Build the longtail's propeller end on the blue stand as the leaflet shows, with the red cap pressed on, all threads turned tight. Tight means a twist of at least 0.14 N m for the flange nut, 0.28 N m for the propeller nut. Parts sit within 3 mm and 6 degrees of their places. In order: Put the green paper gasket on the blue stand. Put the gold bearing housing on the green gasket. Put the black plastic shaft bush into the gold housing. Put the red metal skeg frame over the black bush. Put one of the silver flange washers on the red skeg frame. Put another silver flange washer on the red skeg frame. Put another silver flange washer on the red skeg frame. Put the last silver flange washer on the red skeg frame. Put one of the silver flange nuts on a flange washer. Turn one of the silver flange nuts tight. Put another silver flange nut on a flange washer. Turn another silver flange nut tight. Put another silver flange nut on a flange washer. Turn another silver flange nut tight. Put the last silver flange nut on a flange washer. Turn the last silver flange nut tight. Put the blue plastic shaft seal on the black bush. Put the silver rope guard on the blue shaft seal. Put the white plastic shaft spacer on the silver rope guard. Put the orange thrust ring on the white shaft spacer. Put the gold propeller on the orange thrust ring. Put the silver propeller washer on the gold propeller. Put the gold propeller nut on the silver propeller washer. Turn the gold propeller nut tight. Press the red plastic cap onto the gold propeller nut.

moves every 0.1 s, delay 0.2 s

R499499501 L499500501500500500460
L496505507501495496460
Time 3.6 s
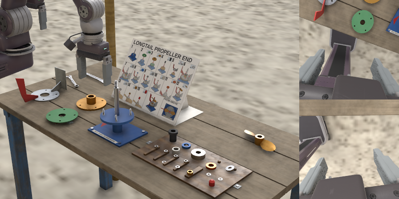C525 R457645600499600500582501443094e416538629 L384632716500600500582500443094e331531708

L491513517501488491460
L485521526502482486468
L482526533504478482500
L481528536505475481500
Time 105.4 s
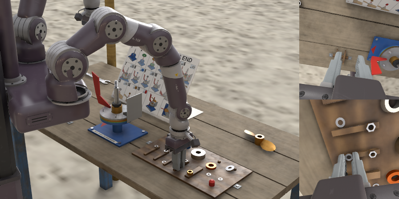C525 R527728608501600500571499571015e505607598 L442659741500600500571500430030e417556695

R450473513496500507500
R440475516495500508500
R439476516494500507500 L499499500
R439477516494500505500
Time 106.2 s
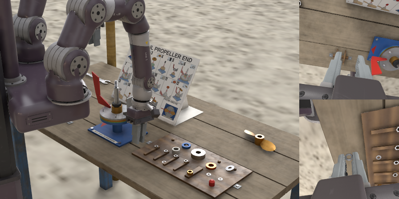C525 R485709620491599487570515570015e480584615 L442659741500600500571500430030e417556695

R451480535500500497500
R461484545502500497500
R473490554505500498500
R492497560507500498500
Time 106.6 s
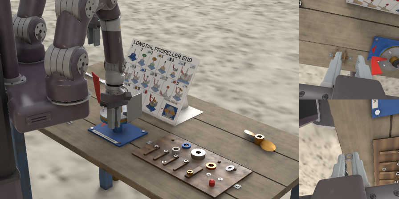C525 R464701638498599487570511570015e460578623 L442659741500600500571500430030e418556695

R507503562508500499500
R516506555508500499500
R518506543508500498500
R512503524
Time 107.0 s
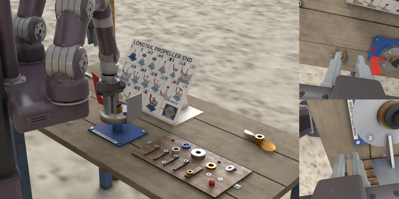C525 R466702660499600495570504571015e458583630 L442659741500600500571500430030e418556695

R504500508
hold
R499499499501500500500
hold
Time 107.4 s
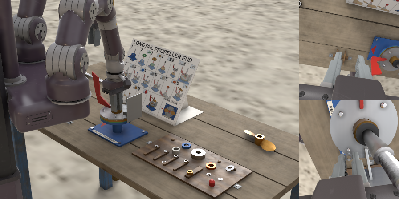C525 R469703666501600500570500571015e459586631 L442659741500600500571500430030e417556695

hold
hold
hold
R500504498
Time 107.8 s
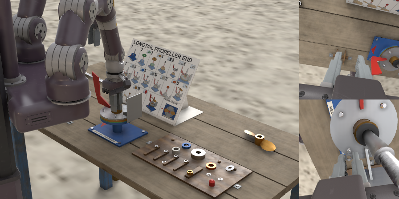C525 R469703667500600500570500571015e459586631 L442659741500600500571500430030e418556695

R500509498
R500511498
R501510498499500500500
R500506498
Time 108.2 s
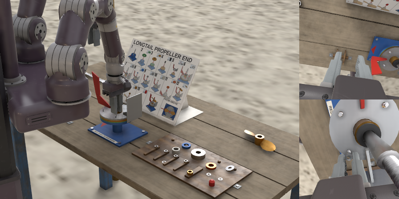C525 R470707666500600500570500571015e460589632 L442659741500600500571500430030e418556695

hold
hold
R500499499
hold
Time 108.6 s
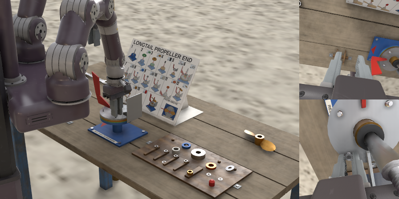C525 R470708666500600499570501571015e460590633 L442659741500600500571500430030e418556695

R500500499501500501500
hold
R500501498
R500502498
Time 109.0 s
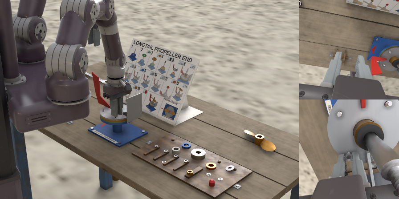C525 R470709666499600500570501571015e460590633 L442659741500600500571500430030e418556695

R500502498
R500502499
hold
hold
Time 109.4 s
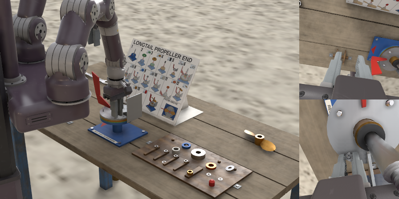C525 R470710666499600500570501571015e460591633 L442659741500600500571500430030e418556695

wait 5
R501503499
R501507499
hold
R500502499500500500510
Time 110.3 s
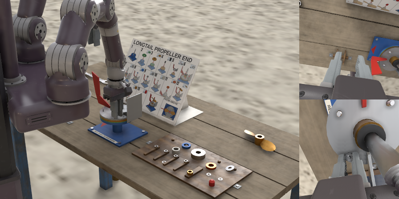C525 R470711666499600499570501571015e461593634 L442659741500600500571500430030e418556695

hold
hold
hold
hold
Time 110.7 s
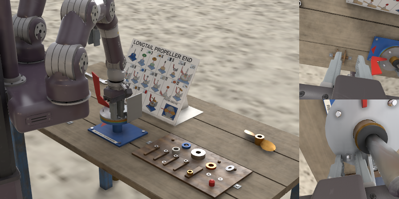C525 R470712666499600499570501571025e461593634 L442659741500600500571500430030e418556695

hold
R500488498
R498475496500500500503
R488472486
R480477472
R491486458
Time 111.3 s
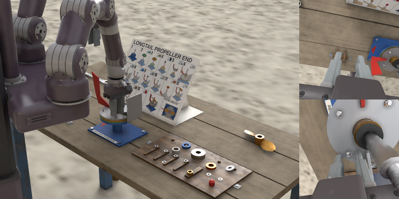C525 R468704664499600500570501571028e459586631 L442659741500600500571500430030e418556695

R510495448500500500500
R528500446
R539501449
R545504454
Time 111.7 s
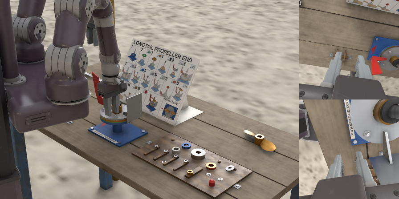C525 R471701645499600500570500571028e462577622 L442659741500600500571500430030e418556695

R547509458
R548518464
R549525470500500498500
R549533478
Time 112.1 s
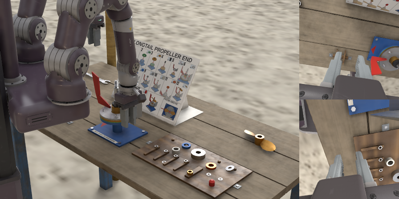C525 R487703629498600500570501571028e478580613 L442659741500600500571500430030e418556695

R547538485
R541538491
R532532495
R518519497
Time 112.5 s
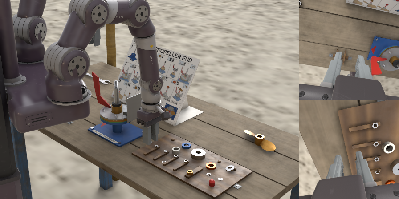C525 R507718622499600501570501571028e493595609 L442659741500600500571500430030e417556695

hold
hold
hold
hold
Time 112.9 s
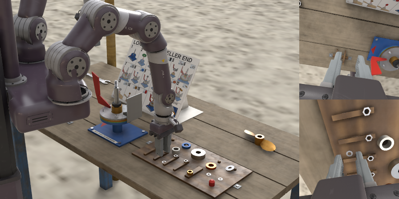C525 R513725621500600500570500571028e496600608 L442659741500600500571500430030e417556695

hold
R500500500
R500500500
hold
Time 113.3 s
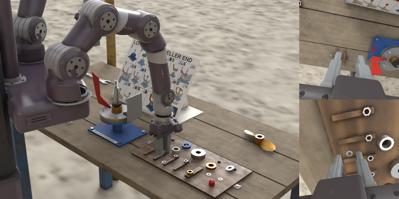C525 R513725621500600500570500571028e496601608 L442659741500600500571500430030e417556695

hold
R499511499500500500495
R499521498
R499522498
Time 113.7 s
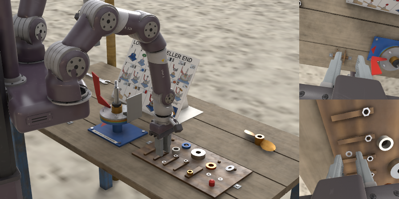C525 R513728621500600500570500571023e496602609 L442659741500600500571500430030e417556695

R500517499
R500509500500500499500
hold
R499501499
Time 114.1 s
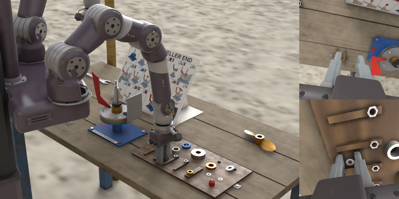C525 R513734621500600500570500571023e497609609 L442659741500600500571500430030e417556695

hold
R499501499500500500477
hold
hold
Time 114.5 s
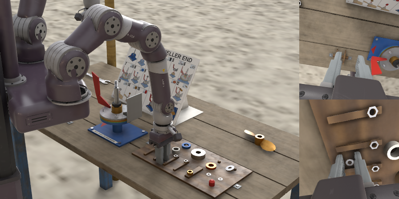C525 R513734621500600500570500571014e497609609 L442659741500600500571500430030e418556695

hold
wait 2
R499487501501501500500
R498472506501504500500
R495460520500512500500
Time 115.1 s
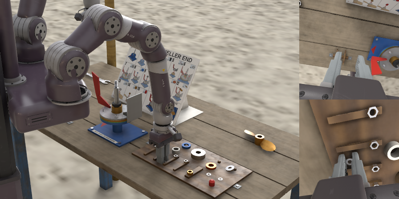C525 R513732621500600500571500571014e497607609 L442659741500600500571500430030e417556695

R490454534500522501500
R488450542500526501500
R488450544500527501500
R489451544500528501500
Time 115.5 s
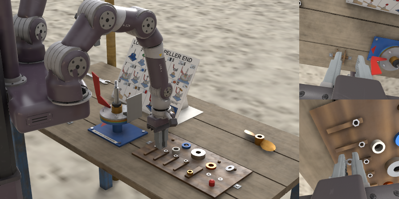C525 R510714634501600500587499550014e489592614 L442659741500600500571500430030e417556695

R488451544500528501500
R488451544501528501500
R487452545501528501500
R484456547501527502500
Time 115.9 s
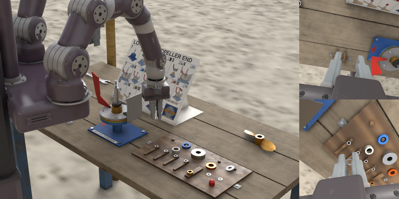C525 R506696651501600500599499516014e480580619 L442659741500600500571500430030e417556695

R480463549500527502500
R474483548500528501500
R468505544500528501500
R468531530501528501500
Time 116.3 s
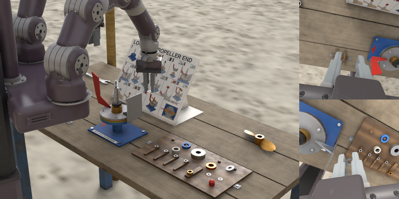C525 R500680671500600499597499476014e472578626 L442659741500600500571500430030e417556695

R471548515501527500500
R477551504501524500500
R483544499501520500500
R490526497501512500500
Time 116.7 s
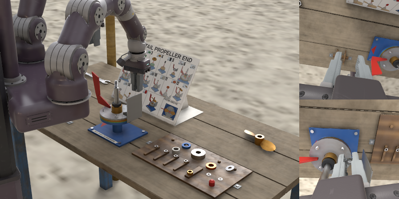C525 R487694682500600499580499441014e467592635 L442659741500600500571500430030e417556695

hold
R499500498501501500500
hold
hold
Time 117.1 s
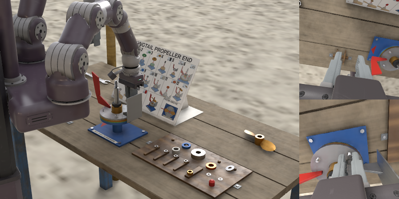C525 R484704682500600500571500430014e467596636 L442659741500600500571500430030e417556695

hold
hold
hold
R499499498
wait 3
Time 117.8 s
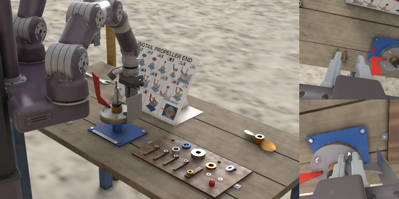C525 R484704682500600500571500429014e467596636 L442659741500600500571500430030e417556695

R500504499
R500509499
R500511498
R500510499500500500500
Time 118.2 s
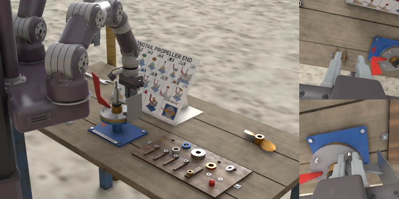C525 R484706682500600500571500429014e467597637 L442659741500600500571500430030e417556695

hold
R499501499
hold
hold
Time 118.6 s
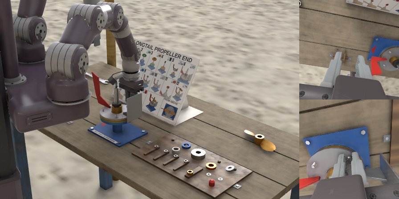C525 R484709682500600499571499429014e467600637 L442659741500600500571500430030e417556695

hold
R500500499
R500501499
R500502499
R500502499
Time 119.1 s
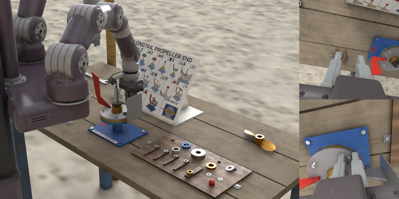C525 R484709682500600499571499429014e467600637 L442659741500600500571500430030e417556695

R500502499
hold
hold
hold
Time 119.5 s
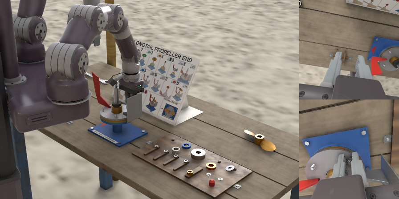C525 R484710682500600499571499429014e467601638 L442659741500600500571500430030e417556695

R500503499
R500507498
hold
R500501498500500500511
hold
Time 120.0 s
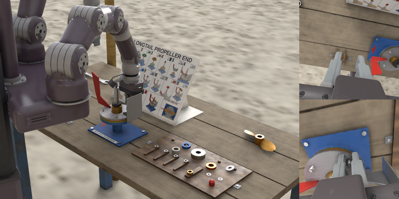C525 R484712682500600499571500429014e467603638 L442659741500600500571500430030e418556695

R500501498
hold
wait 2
R500488498
R503474498500500499503
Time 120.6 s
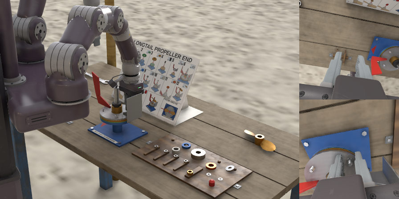C525 R484712682500600499571499429025e467603638 L442659741500600500571500430030e418556695

R517465497
R532466493500500500500
R544478482
R550493470
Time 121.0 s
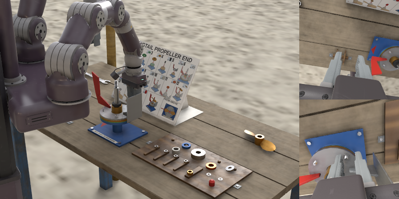C525 R491700681501600500571499429028e470594635 L442659741500600500571500430030e418556695

R548505458
R543511452
R538515448
R536517446
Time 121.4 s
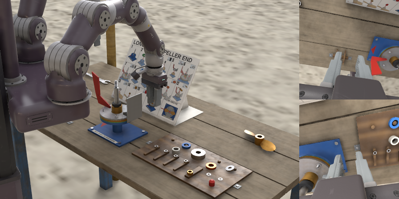C525 R513701663500600500571500429028e483592626 L442659741500600500571500430030e417556695

R535518445e525510473 Le501500501
R535519445
R534520445
R533520445
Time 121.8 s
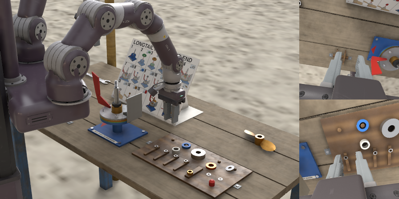C525 R526708643499600500571500429028e494595615 L442659741500600500571500430030e417556695

R533520444
R532520444
R532520444
R531520445
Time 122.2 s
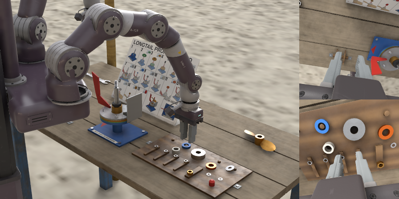C525 R540716620499600500571501429028e505601602 L442659741500600500571500430030e417556695

R528518451
R522515460
R513508476
R504503491
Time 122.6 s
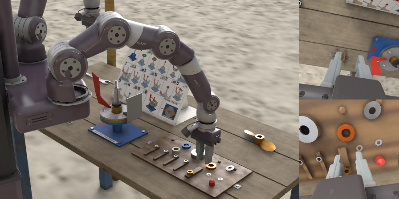C525 R551724600499600500571501429028e512610589 L442659741500600500571500430030e417556695

hold
hold
R499499500500500499500
hold
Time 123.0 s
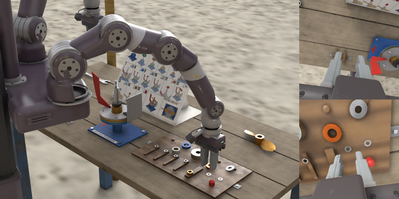C525 R552725598500600500571500429028e513611588 L442659741500600500571500430030e417556695

R499505500500500500495
R499516500
R499521500
R499520499
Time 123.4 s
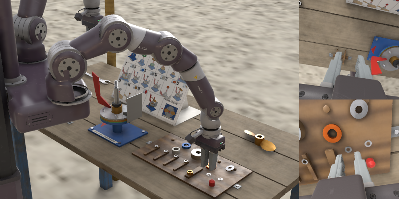C525 R552729598500600500571500429023e513614588 L442659741500600500571500430030e417556695

R499513499
R499505499
hold
hold
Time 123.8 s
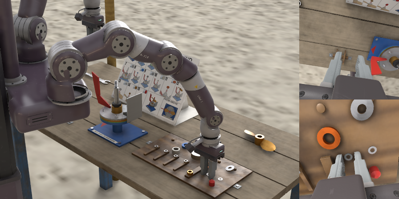C525 R552734598500600500571500429023e513619588 L442659741500600500571500430030e417555695

hold
R499500500500500499477
hold
hold
hold
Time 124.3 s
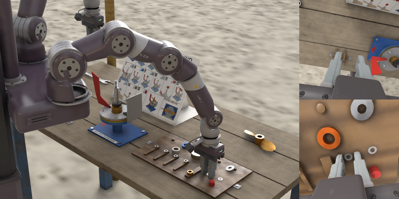C525 R552734599501600500571499429014e513619588 L442659741500600500571500430030e418556695

hold
hold
R498488500
R493475503
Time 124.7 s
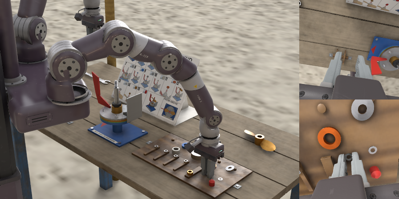C525 R552734599501600500571499429014e513619588 L442659741500600500571500430030e418556695

R478467512
R462465521
R454465526
R452466527
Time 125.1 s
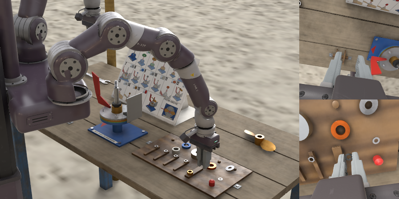C525 R542720605502600500571498429014e509604592 L442659741500600500571500430030e417556695

R452467527
R453468527
R453468527501500502500
R452467527
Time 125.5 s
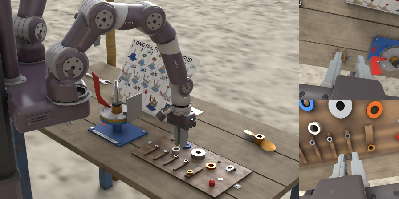C525 R525708615502600499571498429014e497587600 L442659741500600500571500430030e418556695

R452467526
R452467527
R452468527
R452469528
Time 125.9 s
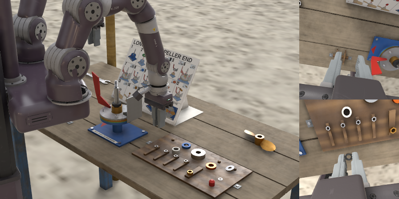C525 R505694627502600500571499429014e482574606 L442659741500600500571500430030e418556695

R451471530
R451474532
R451478533
R451482536
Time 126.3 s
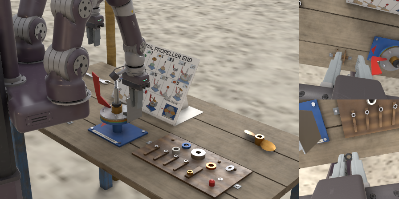C525 R485683640502600500571498429014e466565609 L442659741500600500571500430030e418556695

R452490539
R455499542
R460513543501500502500
R466525544
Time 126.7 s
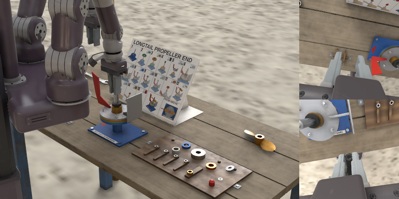C525 R464679659502600499571498429014e454565617 L442659741500600500571500430030e418556695

R476537541
R485544536
R492544529
R496538522
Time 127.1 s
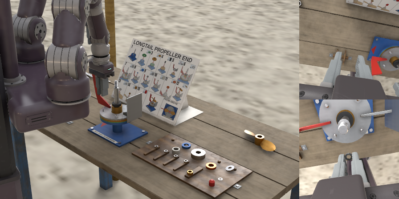C525 R455695675501600499571499429014e449580631 L442659741500600500571500430030e418556695

R498522512
R499507503
hold
R500499499
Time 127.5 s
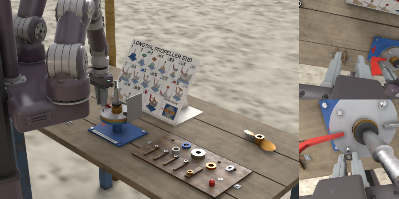C525 R454704680500600500571500429014e449591637 L442659741500600500571500430030e418555695

R500501499
R500509500499500500500
R500516499
R499512499
